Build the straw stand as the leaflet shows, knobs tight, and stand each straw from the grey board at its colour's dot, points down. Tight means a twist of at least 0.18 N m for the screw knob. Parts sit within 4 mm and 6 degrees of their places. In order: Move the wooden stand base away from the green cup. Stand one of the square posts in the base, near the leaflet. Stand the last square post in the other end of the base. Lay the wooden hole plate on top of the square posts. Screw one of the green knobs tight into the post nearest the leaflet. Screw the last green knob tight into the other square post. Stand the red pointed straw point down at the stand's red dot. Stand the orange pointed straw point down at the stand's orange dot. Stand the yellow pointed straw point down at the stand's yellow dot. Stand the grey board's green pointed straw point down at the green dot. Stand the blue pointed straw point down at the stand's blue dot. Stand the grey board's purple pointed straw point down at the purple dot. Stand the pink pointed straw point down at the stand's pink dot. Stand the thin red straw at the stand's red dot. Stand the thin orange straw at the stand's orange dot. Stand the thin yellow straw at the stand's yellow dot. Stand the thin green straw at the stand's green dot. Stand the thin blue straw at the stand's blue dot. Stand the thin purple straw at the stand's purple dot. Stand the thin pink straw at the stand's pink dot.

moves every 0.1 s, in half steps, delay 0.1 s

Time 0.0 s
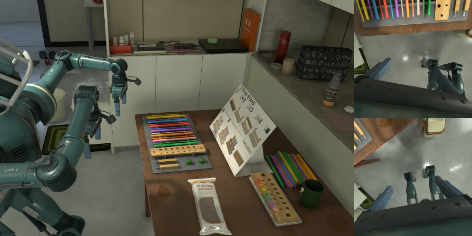C532 R430684498500600499490499401110e423652426 L443699598501600500490500401110e374653628

hold
B503500502
B510501509
B521502518
B531504527
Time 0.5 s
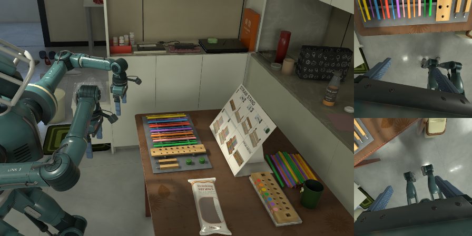C532 R433684499500600500492500400110e426652427 L444699599501600500491500400110e375653628

B540505535
B548506541
B555507547
B560508552
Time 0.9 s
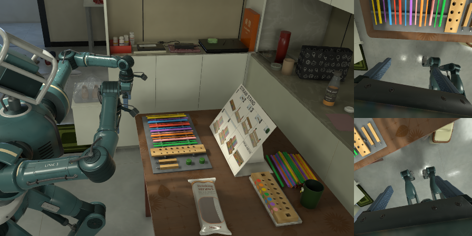C532 R451684510500600499503499400110e449652436 L450699611501600500503500400110e378653631

B563508556
B565509557
B566509557
B566510557
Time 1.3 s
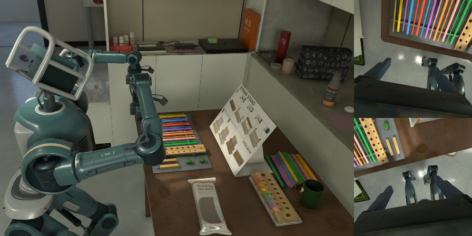C532 R476684530500600500520499402110e486652456 L458699629501600500520500402110e383653637

B562509555
B558508551
B552507546
B545506539
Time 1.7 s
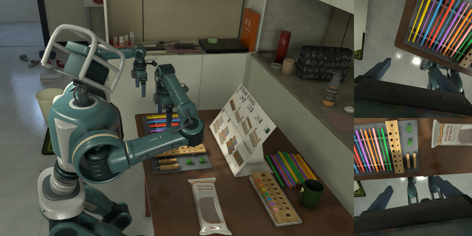C532 R498684555500600499537499407110e525652489 L463699650501600500537500407110e388653645

B537504532
B529503525
B518502516
B508501508
